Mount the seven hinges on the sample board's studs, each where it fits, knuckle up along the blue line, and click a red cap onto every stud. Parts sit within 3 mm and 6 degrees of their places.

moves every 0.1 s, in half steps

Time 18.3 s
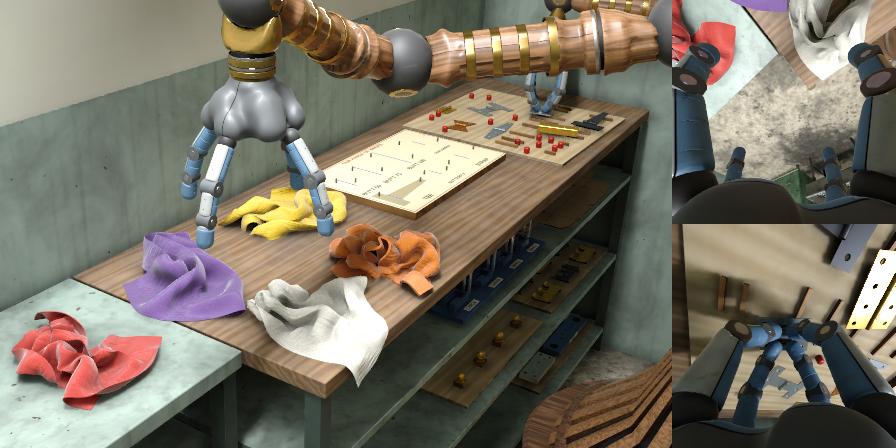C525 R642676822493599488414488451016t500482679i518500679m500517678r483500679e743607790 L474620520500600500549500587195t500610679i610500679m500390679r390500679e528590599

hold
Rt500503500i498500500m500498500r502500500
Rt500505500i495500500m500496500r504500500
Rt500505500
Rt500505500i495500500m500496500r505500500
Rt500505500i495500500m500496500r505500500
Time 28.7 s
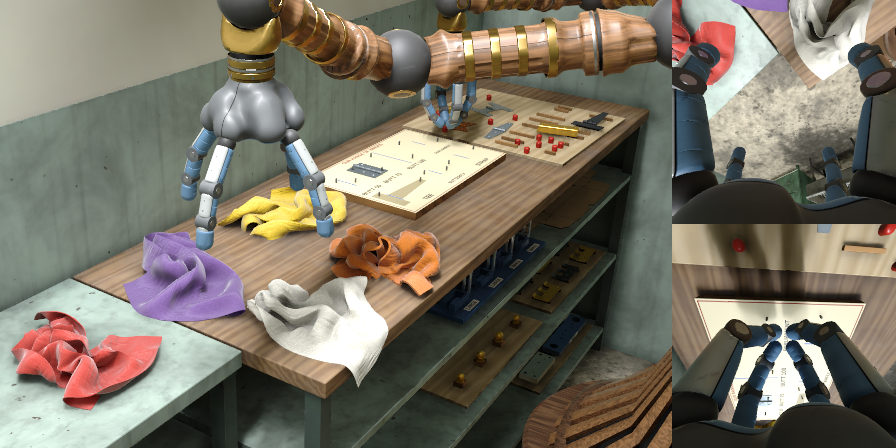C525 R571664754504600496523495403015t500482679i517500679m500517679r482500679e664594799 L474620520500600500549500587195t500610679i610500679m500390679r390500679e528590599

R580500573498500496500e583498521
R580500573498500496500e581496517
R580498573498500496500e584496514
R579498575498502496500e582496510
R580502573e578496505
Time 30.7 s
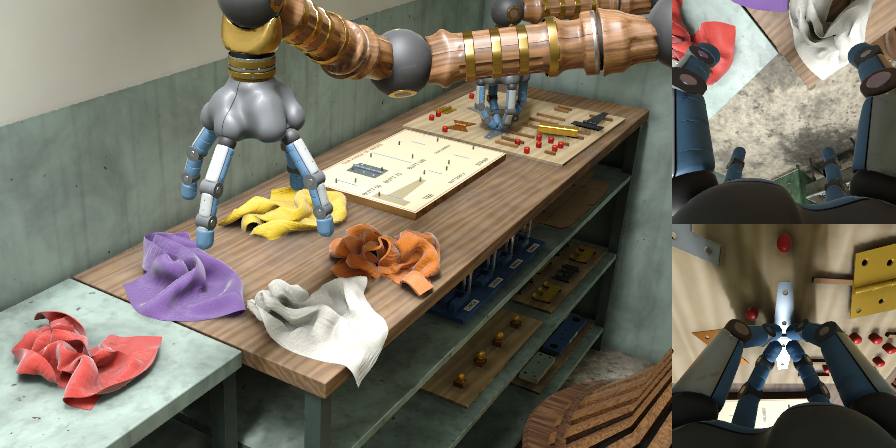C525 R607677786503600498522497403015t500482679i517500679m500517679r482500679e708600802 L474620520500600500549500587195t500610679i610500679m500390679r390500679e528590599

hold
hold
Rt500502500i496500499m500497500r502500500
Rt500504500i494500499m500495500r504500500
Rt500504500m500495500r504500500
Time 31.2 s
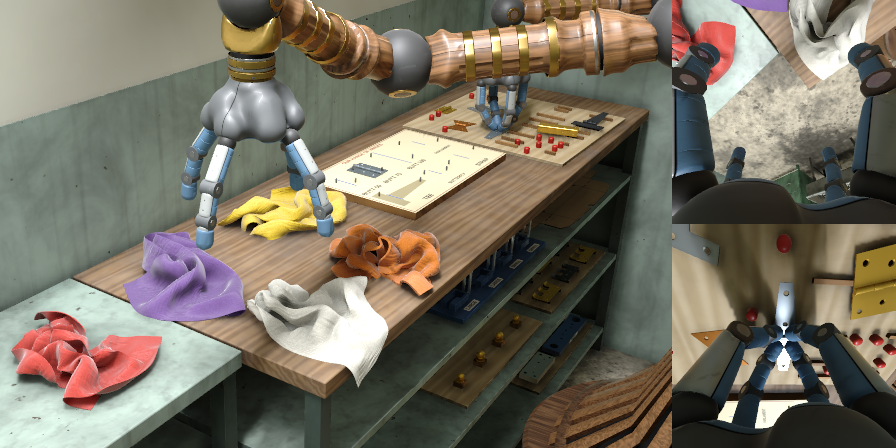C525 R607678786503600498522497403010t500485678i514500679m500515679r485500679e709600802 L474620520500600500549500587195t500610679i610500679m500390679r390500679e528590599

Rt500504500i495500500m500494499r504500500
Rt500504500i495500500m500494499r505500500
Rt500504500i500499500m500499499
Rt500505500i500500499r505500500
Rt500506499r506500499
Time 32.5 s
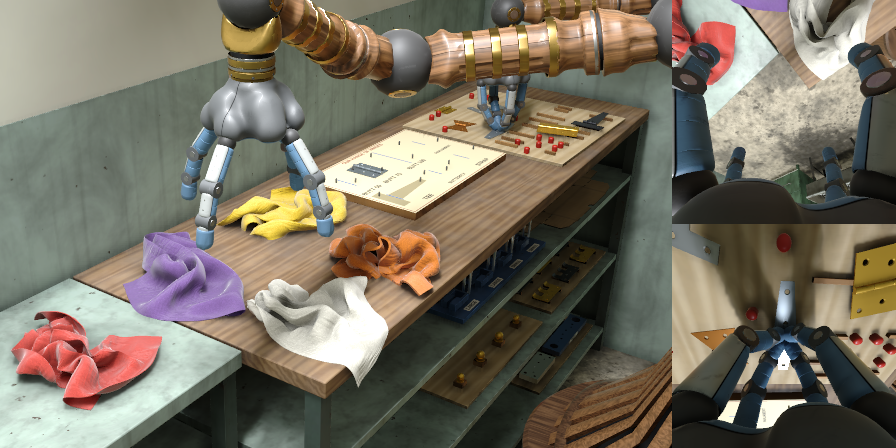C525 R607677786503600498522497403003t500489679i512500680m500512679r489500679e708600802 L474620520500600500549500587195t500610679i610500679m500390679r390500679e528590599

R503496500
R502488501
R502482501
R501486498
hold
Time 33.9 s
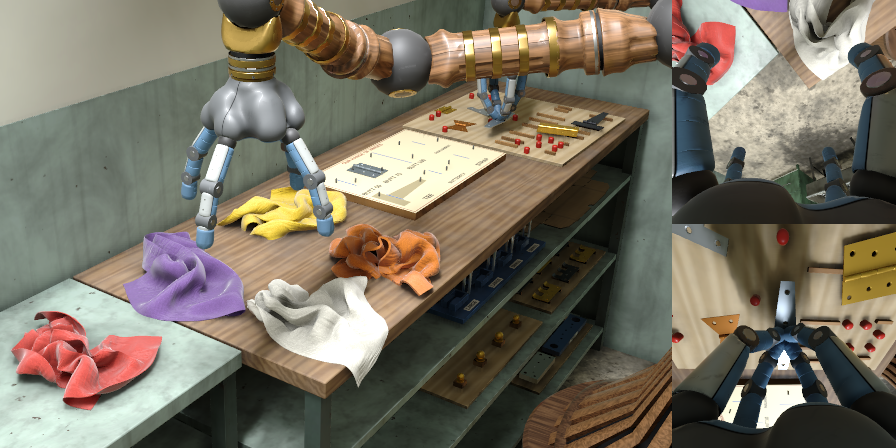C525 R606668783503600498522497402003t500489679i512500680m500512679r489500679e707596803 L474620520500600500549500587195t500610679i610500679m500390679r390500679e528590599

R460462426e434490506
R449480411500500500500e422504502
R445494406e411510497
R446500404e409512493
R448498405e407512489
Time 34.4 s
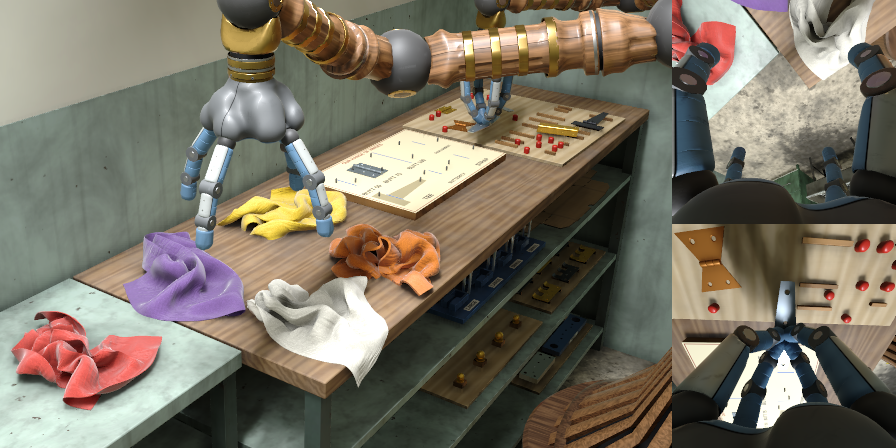C525 R591665759503600498522498402003t500489679i512500680m500512679r489500679e687595803 L474620520500600500549500587195t500610679i610500679m500390679r390500679e528590599

R448498405500500503500e406512483
R448500405e405514478
R448506408e406514473
R452514416
R468526442
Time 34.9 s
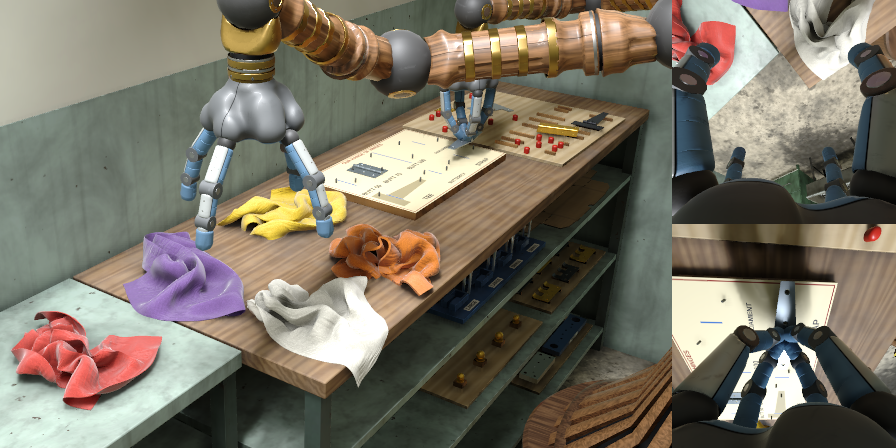C525 R577667734503600499522498402003t500489679i512500680m500512679r489500679e661599797 L474620520500600500549500587195t500610679i610500679m500390679r390500679e528591599

R484534471
R497524490
hold
hold
hold
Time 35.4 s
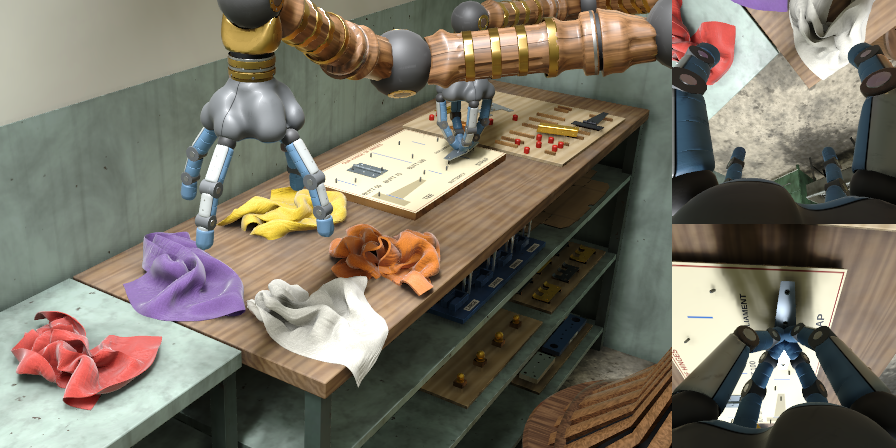C525 R575671732502600499522498402003t500489679i512500680m500512679r489500679e658602795 L474620520500600500549500587195t500610679i610500679m500390679r390500679e528590599

R502504501499500502500
R503508502
R503510502499500502500
R503510502
R503510500
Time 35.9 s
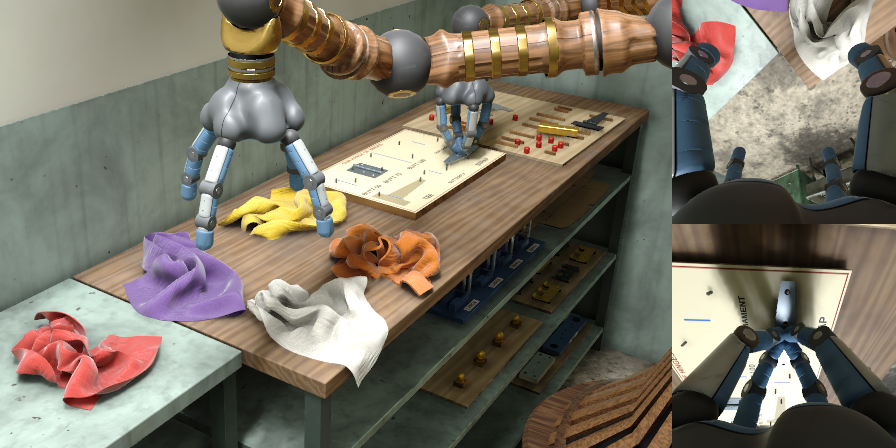C525 R575674732501600498522498402003t500489679i512500680m500512679r489500679e659604795 L474620520500600500549500587195t500610679i610500679m500390679r390500679e528590599

R503510500
hold
hold
hold
Rt500504497i492500495m500492495r507500495
Rt500500498i497500497m500497497r502500497
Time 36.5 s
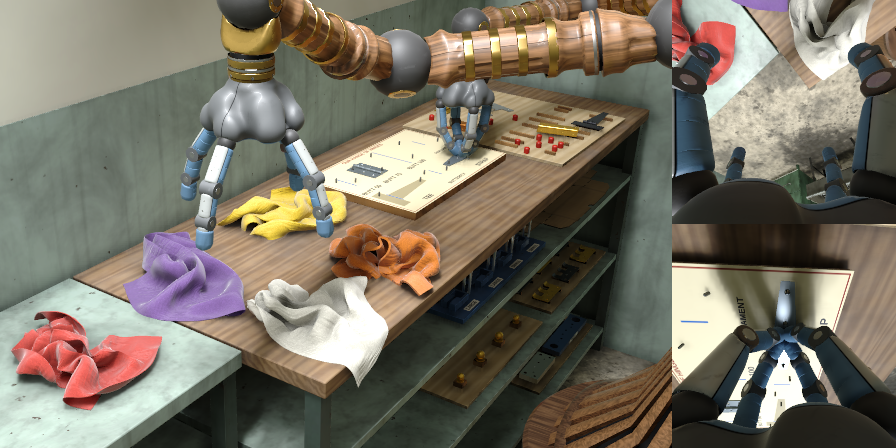C525 R575675732501600498522498402004t500489679i512500679m499512679r489500679e659604795 L474620520500600500549500587195t500610679i610500679m500390679r390500679e528590599

Rt500496500i503500499m500502499r497500499
Rt500495500i505500500m501504500r495500500
hold
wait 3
R502498501
hold
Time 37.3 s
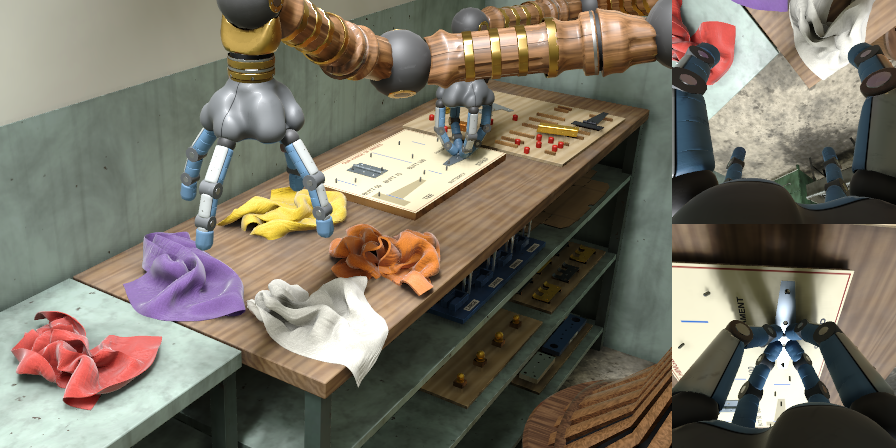C525 R575675732501600498522498402013t500484679i517500679m500516679r484500679e659604795 L474620520500600500549500587195t500610679i610500679m500390679r390500679e528590599

R504486501t500499500i501500500m500502500r499500500
R506466502
R521452515500498500500t500499500
R548454535500494500500r499500500e548470525
R572466555500492500500e581474532
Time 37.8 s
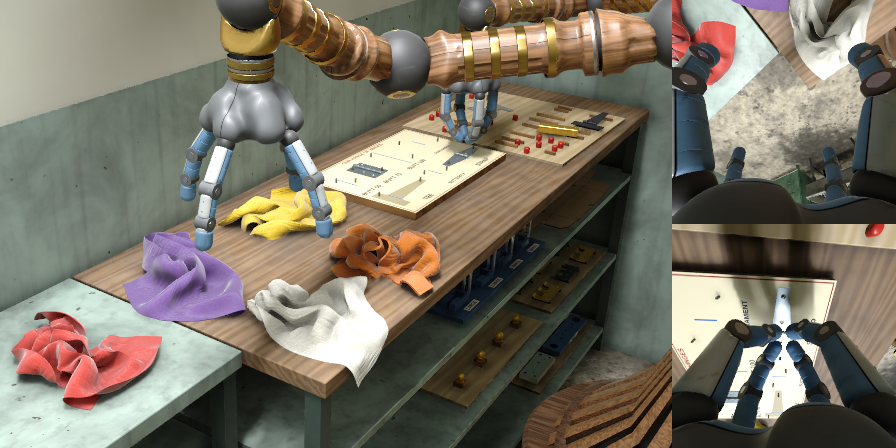C525 R580667736501600498524498403015t500483679i517500679m500518679r483500679e665600798 L474621520500600500549500587195t500610679i610500679m500390679r390500679e528591599

R584484564500492500500e600486529
R591496566500490500500e610490523
R590500566500490500500e614490516
R589500568500492500500
R589500568501492498500
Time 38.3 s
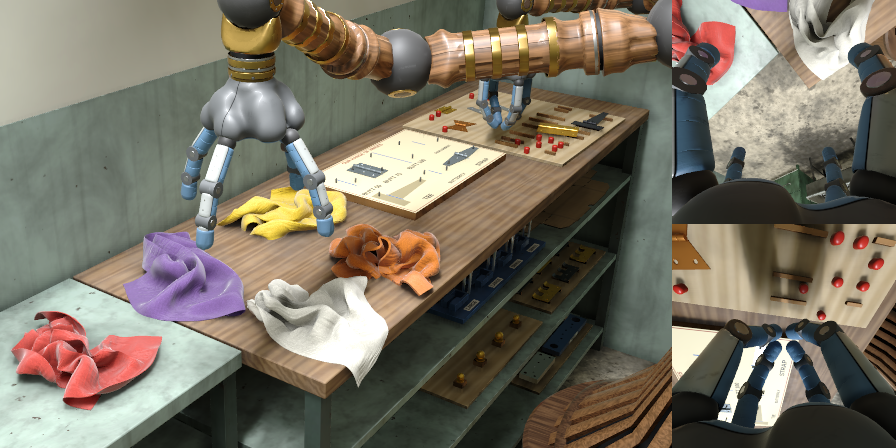C525 R604665754500600498532498405016t500483679i517500679m500518679r482500679e697596804 L474620520500600500549500587195t500610679i610500679m500390679r390500679e528590599

R590500566503490500500
R589498565503490500500
R589500565501490498500
R589500565501490498500e607476479
R588500566500492500500e604474472
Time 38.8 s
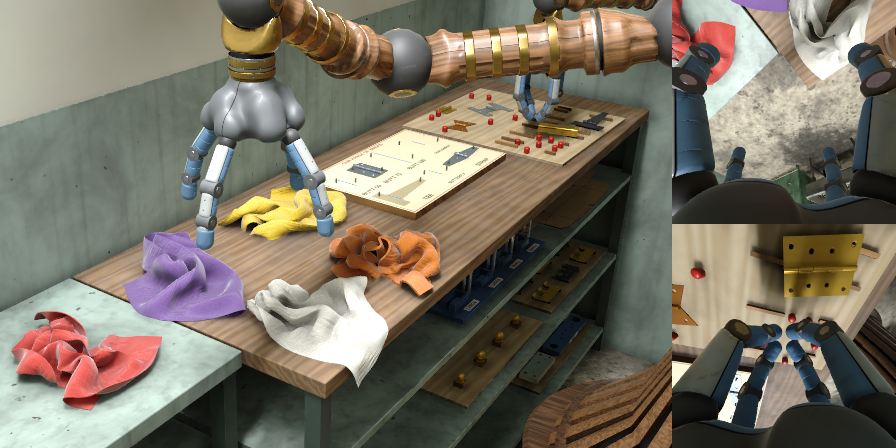C525 R628665772500600500541500409016t500483679i517500679m500518679r482500679e729592800 L474620520500600500549500587195t500610679i610500679m500390679r390500679e528590599

R588502566502492501500
R576510555503492500500
R552520538
R527518520501498498500
R510510507
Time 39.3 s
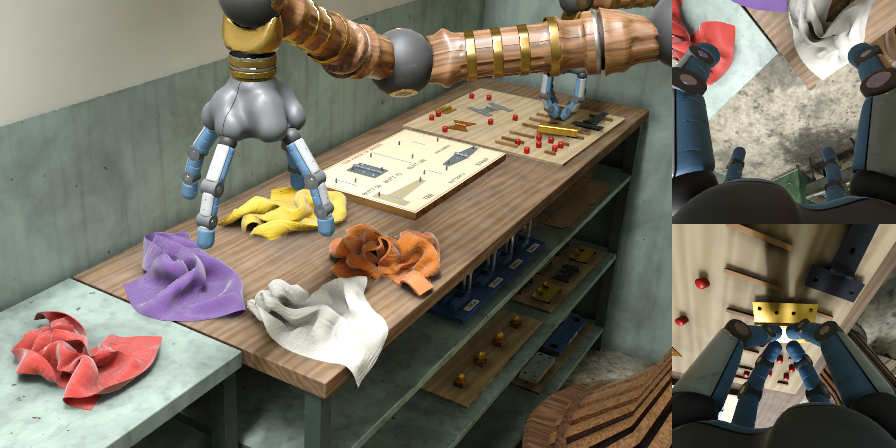C525 R645668785499600500546500411016t500483679i517500679m500518679r482500679e749590792 L474620520500600500549500587195t500610679i610500679m500390679r390500679e528590599

hold
hold
hold
hold
R501512498
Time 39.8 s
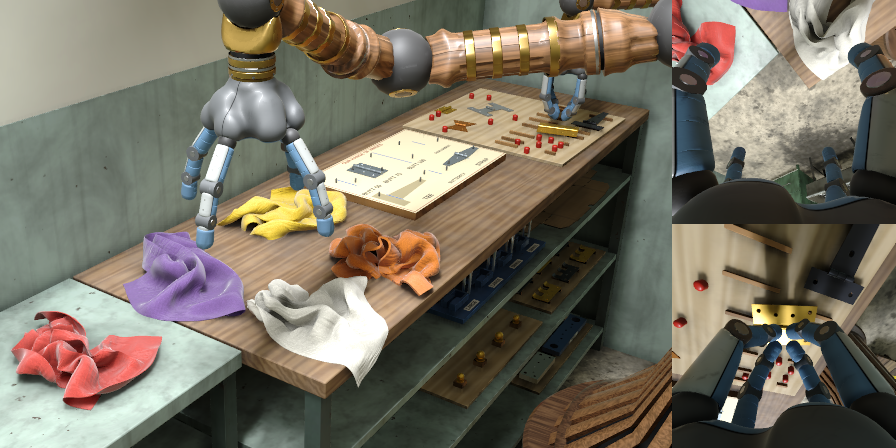C525 R645669785500600501546501411016t500483679i517500679m500518679r482500679e749590792 L474620520500600500549500587195t500610679i610500679m500390679r390500679e528590599

R501526498
R501526498
R501520498
R501514498
R503512500
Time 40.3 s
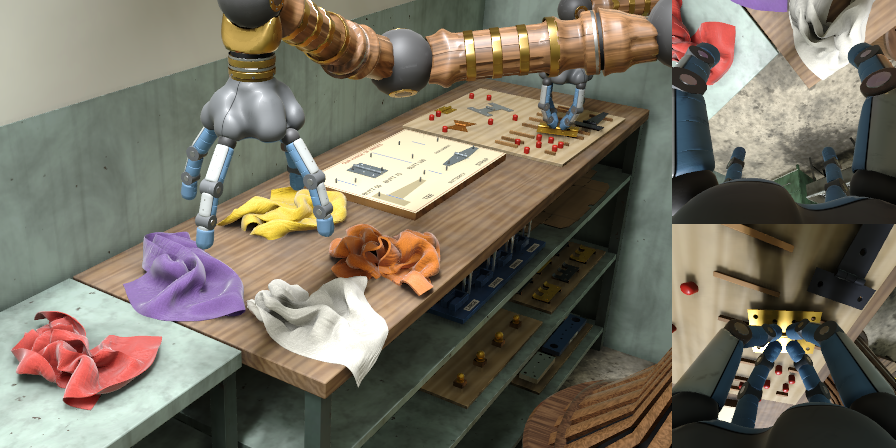C525 R645675785500600500546500411016t500483679i517500679m500518679r482500679e749593791 L474620520500600500549500587195t500610679i610500679m500390679r390500679e528590599

R503508500
hold
Rt500502500i497500500m500497500r502500500
Rt500504500i495500500m500495500r505500500
Rt500504500
Rt500504500i495500500m500495500r505500500
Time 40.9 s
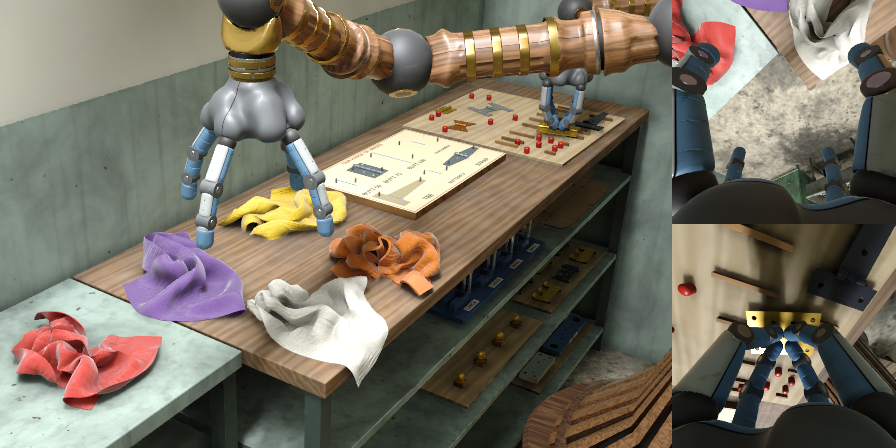C525 R645676785500600500546500411009t500486679i513500679m500514679r486500679e749594791 L474620520500600500549500587195t500610679i610500679m500390679r390500679e528590599

Rt500504500i495500500m500495500r505500500
Rt500505500i495501500m500495500r505500500
Rt500506499i498501499m500494499r506500499
Rt500507499m500498499r502500499
Rt500504497i493500496m500493496r506501496
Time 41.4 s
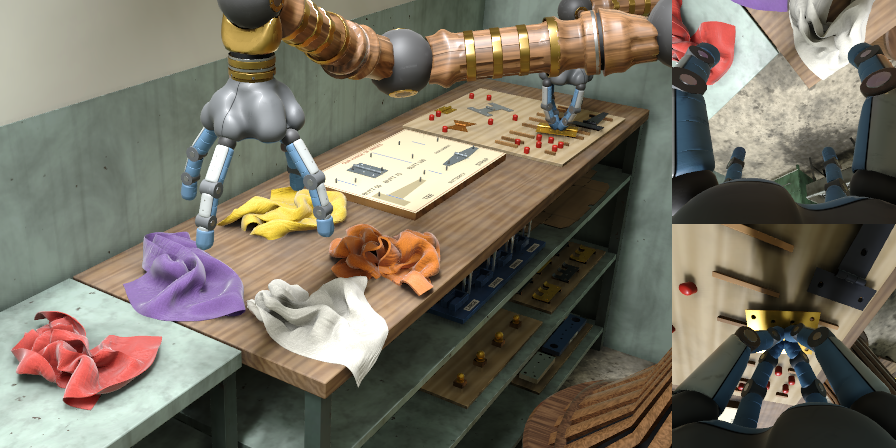C525 R645675785500600500546500411003t500489680i512500680m500512680r489499680e749594791 L474620520500600500549500587195t500610679i610500679m500390679r390500679e528590599

Rt500506496i488500494m500490494r510501494
hold
hold
hold
hold
R500500500
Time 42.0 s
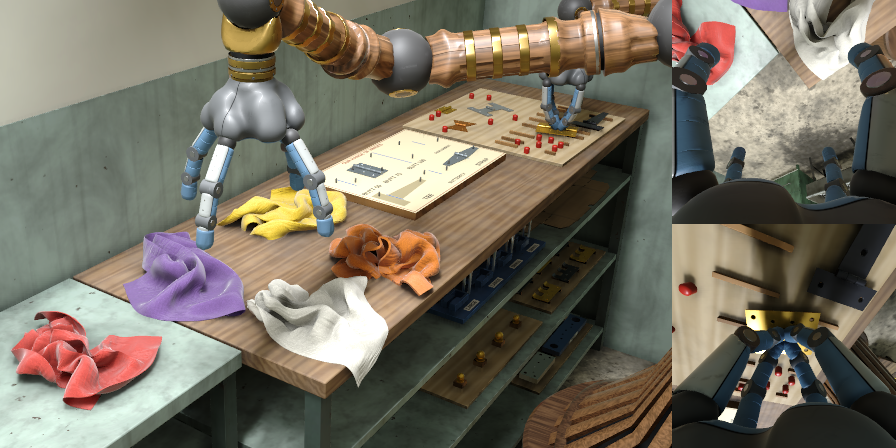C525 R645675785500600500546500411003t500489679i511500680m499512680r489500680e749594791 L474620520500600500549500587195t500610679i610500679m500390679r390500679e528590599

hold
R503498500
R503490500
R503484500
R501486498
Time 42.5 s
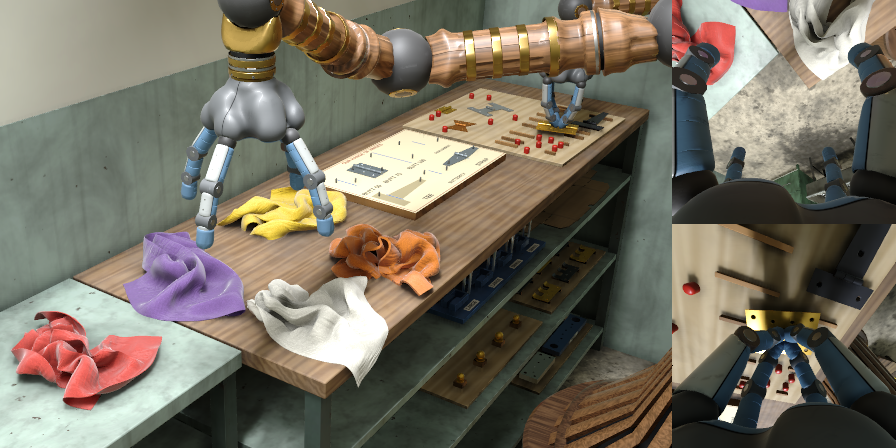C525 R645674785500600501546500411003t500489679i511500680m499512680r489500680e749593791 L474620520500600500549500587195t500610679i610500679m500390679r390500679e528590599

hold
R501496498
hold
R501494498
R492472494
R478452486
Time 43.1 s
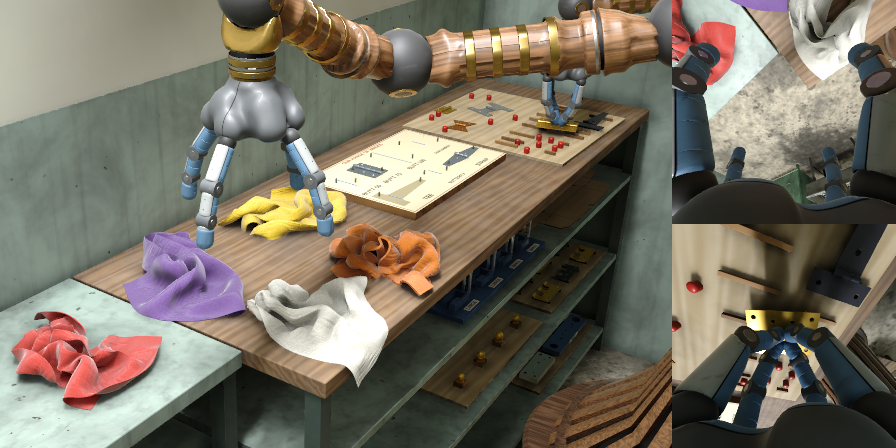C525 R644671784500600500546501411003t500489679i511500680m499512680r489500680e748591792 L474620520500600500549500587195t500610679i610500679m500390679r390500679e528590599

R450458471500502500500
R422474458500506500500
R407488452500508500500
R405496448500506500500e380510536
R406498446500506500500e377508529
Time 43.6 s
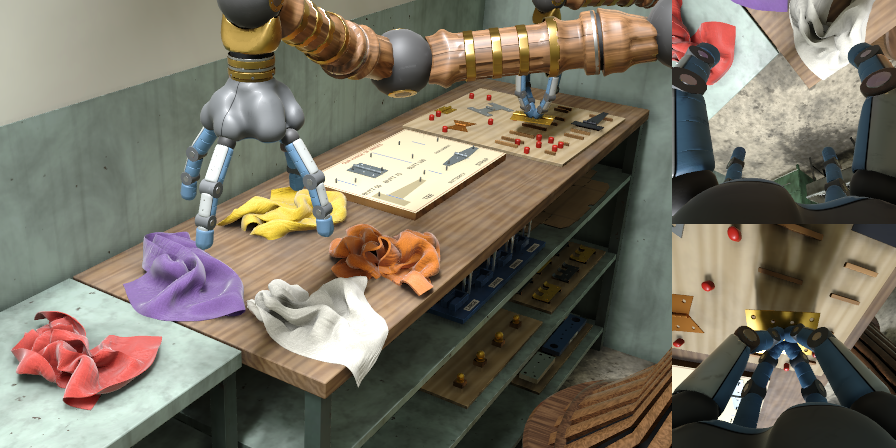C525 R623665774500600501542500409003t500489679i511500680m499512680r489500680e724592801 L474620520500600500549500587195t500610679i610500679m500390679r390500679e528590599

R407498447500506500500
R407498447499506502500
R406498449499506502500
R406498449499506502500
R406498449500506503500
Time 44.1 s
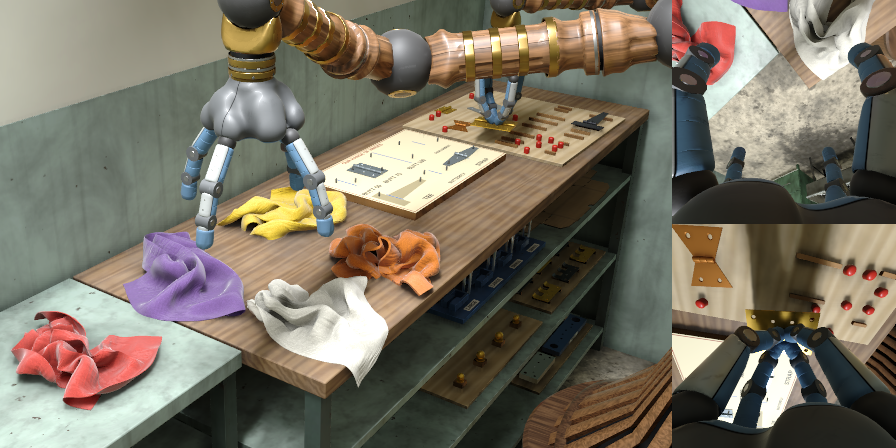C525 R597665759501600500537499407003t500489679i511500680m499512680r489500680e691595804 L474620520500600500549500587195t500610679i610500679m500390679r390500679e528590599

R406498449500506503500e385504485
R406498449502506501500e385500481
R406498449502506501500e390504474
R408498450499506502500e395504468
R408496450499506502500e398500463
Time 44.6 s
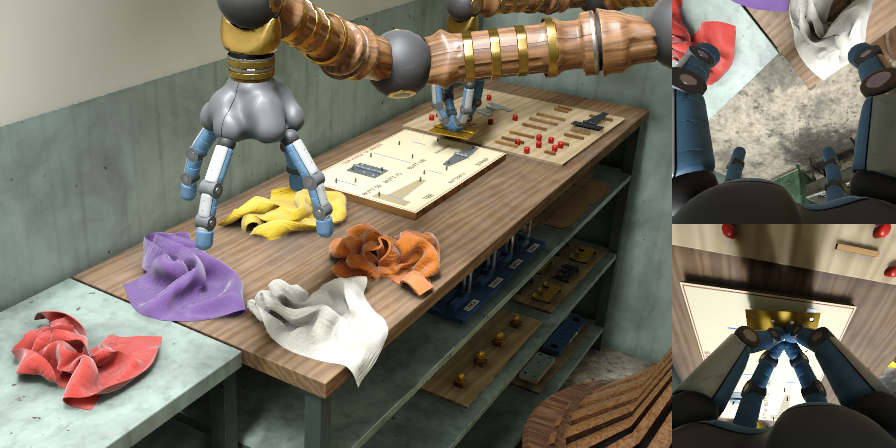C525 R570665745501600500531500405003t500489679i511500680m499512680r489500680e660596797 L474620520500600500549500587195t500610679i610500679m500390679r390500679e528590599

R408498450500506503500e397498457
R408498450500506503500e401498453
R407498452500506503500e409502448
R408504453500506503500e412502444
R417514457500506503500e418502443
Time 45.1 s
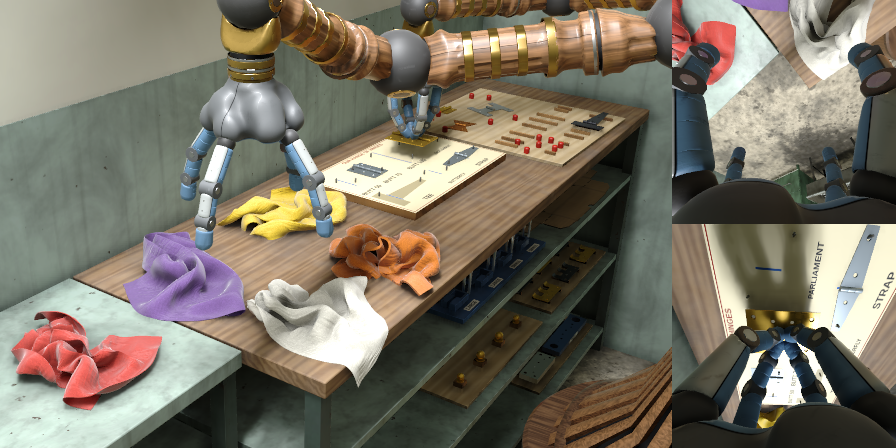C525 R544665731502600500525499403003t500489679i511500680m499512680r489500680e634595784 L474620520500600500549500587195t500610679i610500679m500390679r390500679e528590599

R442524470
R471530486
R491520499
R502506504
hold
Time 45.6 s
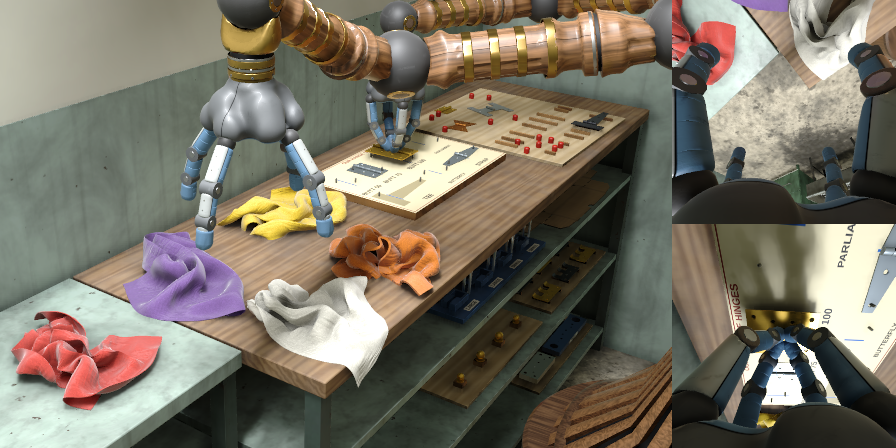C525 R535671727501600500524500403003t500489679i511500680m499512680r489500680e626597778 L474620520500600500549500587195t500610679i610500679m500390679r390500679e528591599

hold
hold
hold
hold
hold
hold
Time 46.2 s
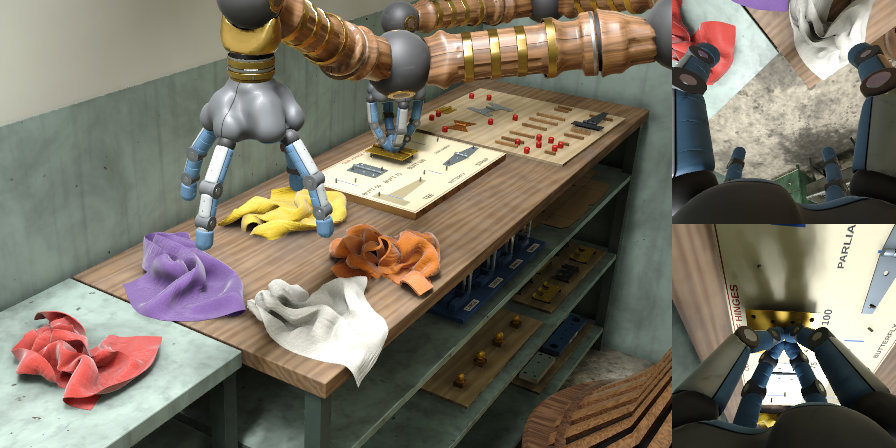C525 R535671727500600500524500403003t500489679i511500680m499512680r489500680e627597778 L474620520500600500549500587195t500610679i610500679m500390679r390500679e528591599

R503502502
R503508502499502502500
R503510502
R503508502
R503508500
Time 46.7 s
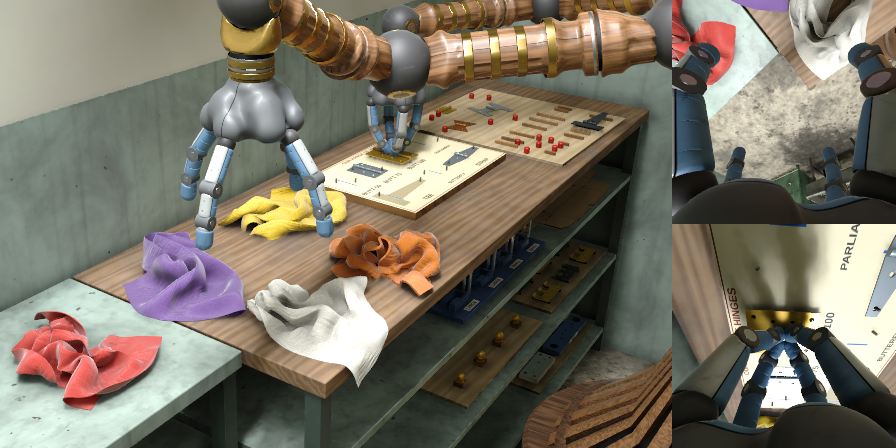C525 R535674727500600499523499403003t500489679i511500680m499512680r489500680e627599778 L474620520500600500549500587195t500610679i610500679m500390679r390500679e528591599

R503508500
R503504500
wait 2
R503498500
Rt500503497i493500496m501493496r506500496
Rt500498499i500500498m501500498r500500498
Rt500495500i505500499m501504499r496500499
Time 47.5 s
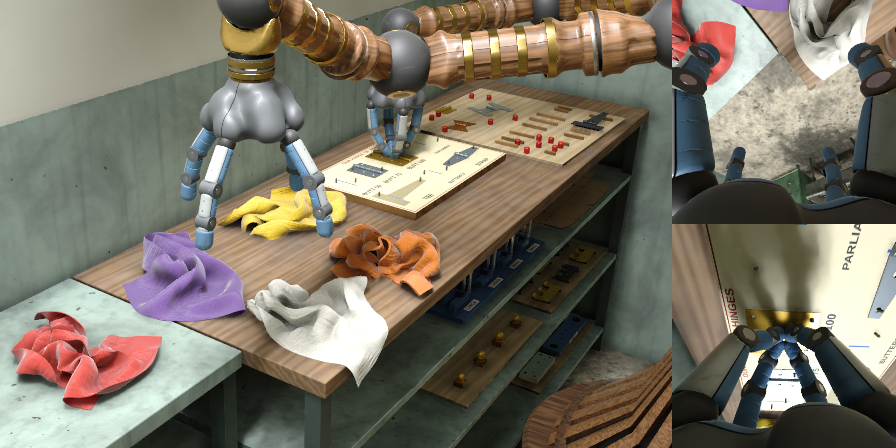C525 R535675727500600500523500403004t500488679i511500680m499512680r488500679e627600778 L474620520500600500549500587195t500610679i610500679m500390679r390500679e528591599

Rr495500500
Rt500497500m500504500
Rm500502500
hold
R502498501
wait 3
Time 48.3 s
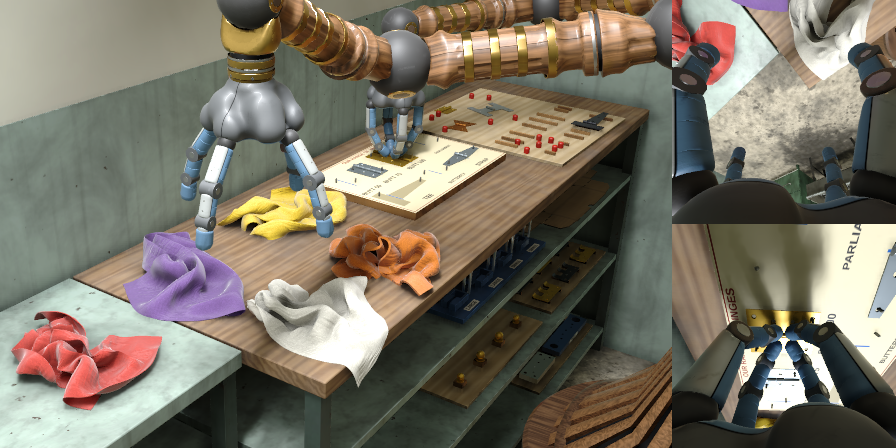C525 R535675727500600499523500403012t500484679i516500679m500516679r483500679e627600778 L474620520500600500549500587195t500610679i610500679m500390679r390500679e528591599

R504494501t500498500i502500500m500502500r499500500
R504476501
R507458508
R524454532500502500500e519476521
R542458558500506500500e540476537
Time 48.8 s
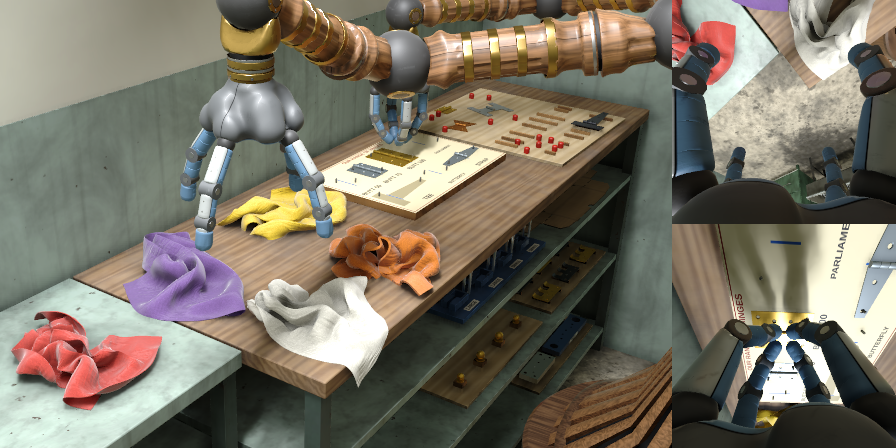C525 R539667732499600500522500402016t500482679i518500679m500518679r483500679e630596781 L474620520500600500549500587195t500610679i610500679m500390679r390500679e528590599

R556474576500508500500e557488544
R562490582498508499500e567500544
R561498586498510499500e571508539
R562500588500510497500e568504535
R564500586500508497500e568500532
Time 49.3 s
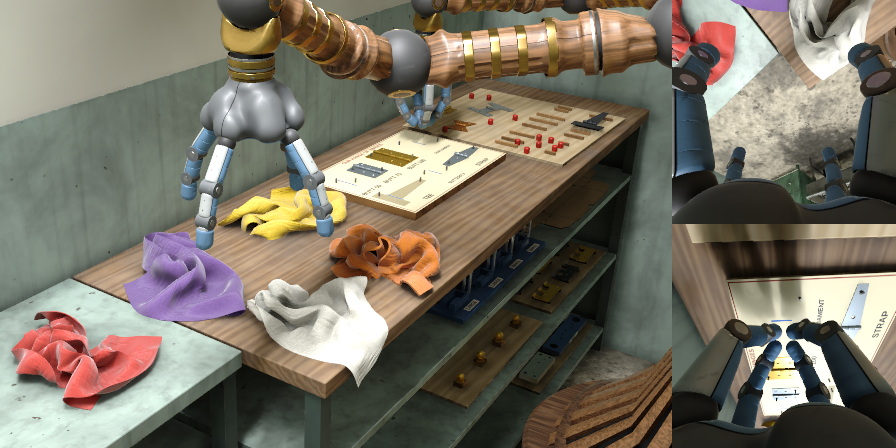C525 R555665754500600499513499401016t500482679i518500679m500518679r483500679e650595793 L474620520500600500549500587195t500610679i610500679m500390679r390500679e528590599

R562498585500508500500e572500530
R562498585500510500500e574500527
R564500586500510497500e568498522
R564500586500508497500
R564498586501508498500
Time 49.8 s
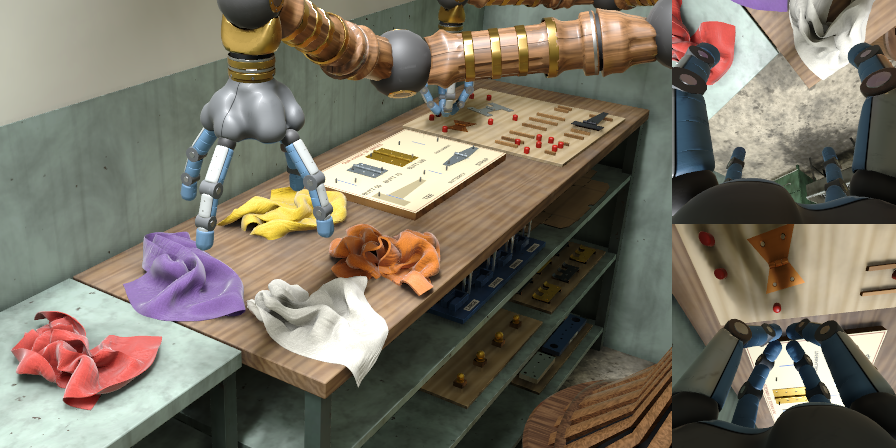C525 R571665778501600499505499400016t500482679i518500679m500518679r483500679e671595801 L474620520500600500549500587195t500610679i610500679m500390679r390500679e528590599

R562498585500510500500
R562500585498510499500e562496510
R562500585500510497500e556492508
R562498585501508498500e557490507
R562498585500508500500
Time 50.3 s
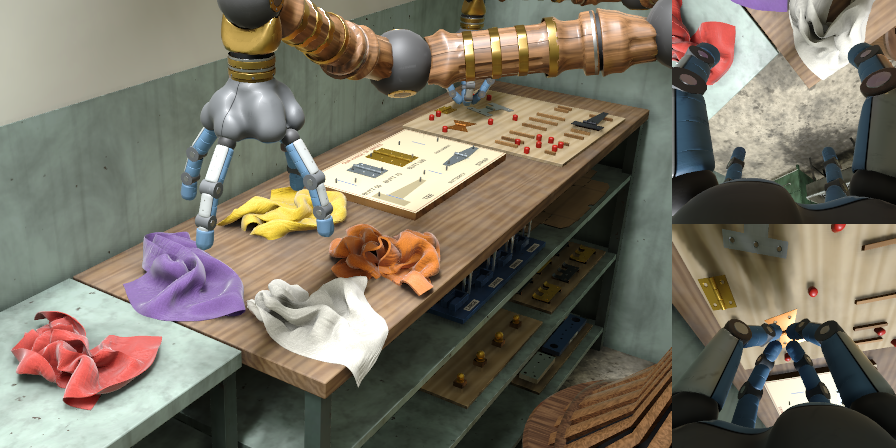C525 R588665801501600498496498400016t500482679i518500679m500518679r483500679e691594804 L474620520500600500549500587195t500610679i610500679m500390679r390500679e528590599

R562498585500510500500
R562500585501510498500
R562500585501510498500e539490501
R560504584501510498500e534490500
R556510576501508498500e528498498
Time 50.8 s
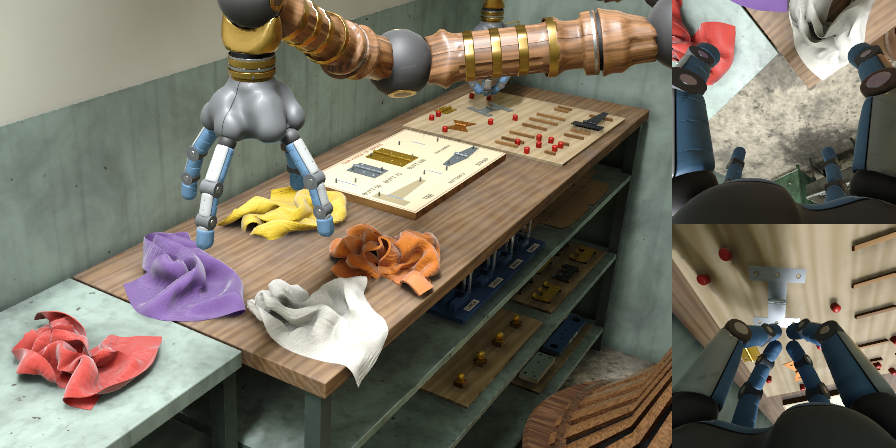C525 R605666825502600497487498401016t500482679i518500679m500518679r483500679e705593804 L474620520500600500549500587195t500610679i610500679m500390679r390500679e528590599

R541524552500506500500
R522530528
R509520509
hold
hold
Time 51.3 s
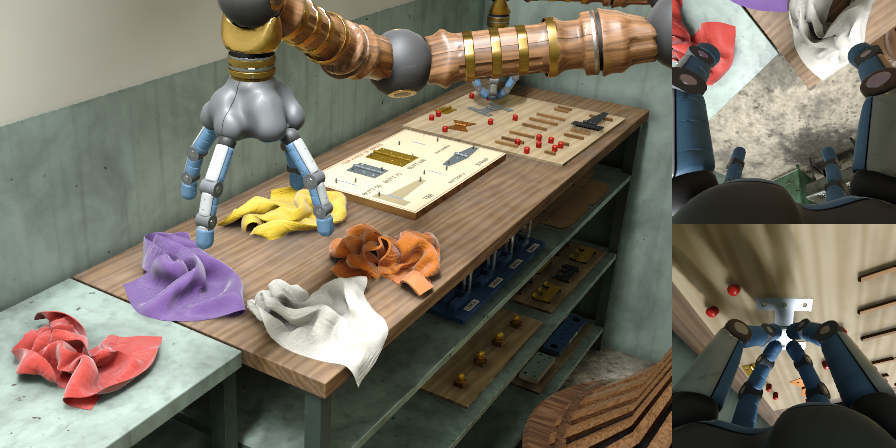C525 R609671831501600497485497401016t500482679i518500679m500518679r483500679e708595803 L474620520500600500549500587195t500610679i610500679m500390679r390500679e528590599

hold
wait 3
R500498497
hold
hold
hold
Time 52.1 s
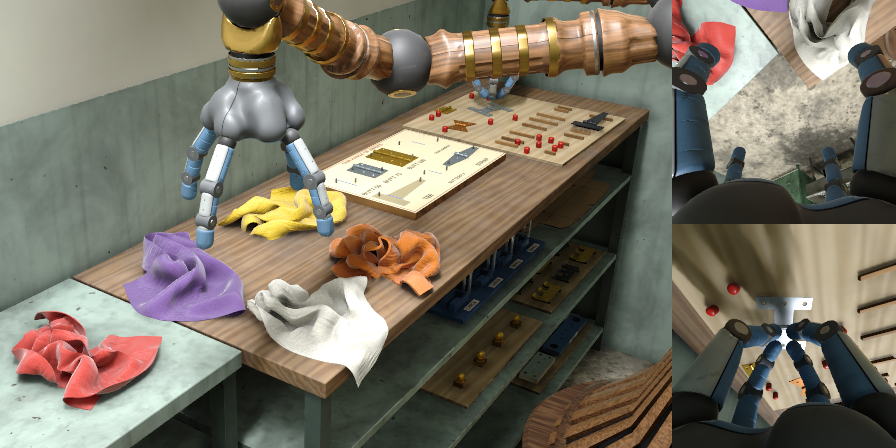C525 R609670830502600497485498401016t500482679i518500679m500518679r483500679e708595803 L474620520500600500549500587195t500610679i610500679m500390679r390500679e528591599

R501514498501500498500
R500526497
R500526497
R501520498
R502516497
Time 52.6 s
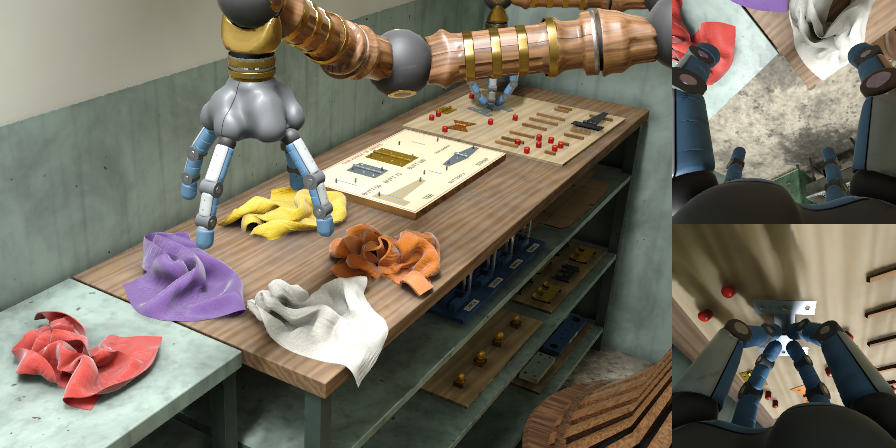C525 R608676830502600498485498401016t500482679i518500679m500518679r483500679e707598803 L474620520500600500549500587195t500610679i610500679m500390679r390500679e528591599

R502512497
R503506500
hold
Rt500503500i497500500m500497500r503500500
Rt500505500i495500500m500495500r505500500
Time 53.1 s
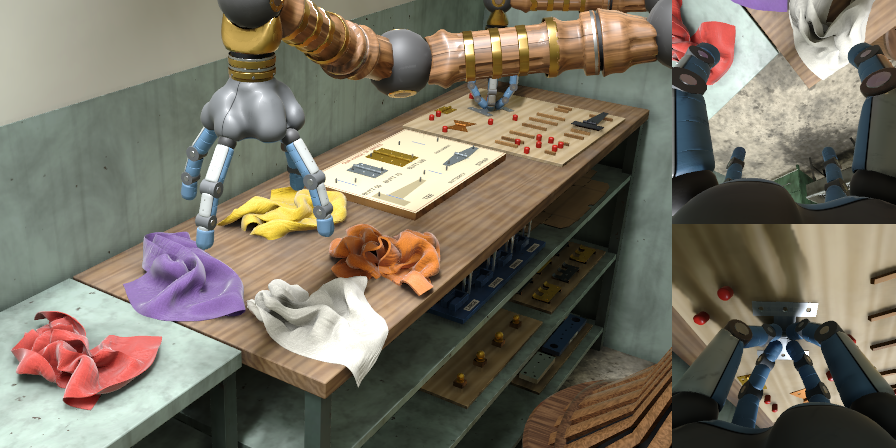C525 R608678830502600498485498401014t500484679i517500679m500517679r484500679e707599802 L474620520500600500549500587195t500610679i610500679m500390679r390500679e528591599

Ri495500500
Rt500505500i494500500m500495500r505500500
Rt500505500i494500500m500495500r505500500
Rt500505500i494500500m500494500r505500500
Rt500506499i498500499m500493499r506500499
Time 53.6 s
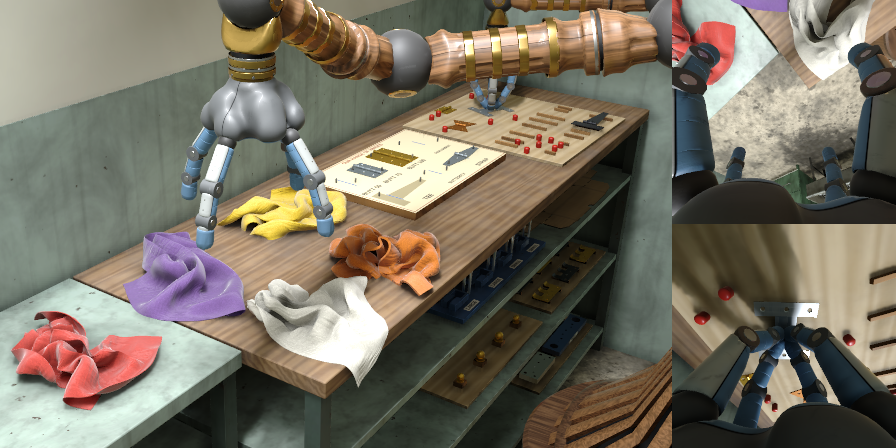C525 R609677830502600498485498401004t500489680i512500681m500512681r489500680e707599802 L474620520500600500549500587195t500610679i610500679m500390679r390500679e528591599

Rt500503498i494500497m500495497r505500497
Rt500506496i490500494m500491494r509500494
R501504498i489500494
Rt500506496m500490494
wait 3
R501500498
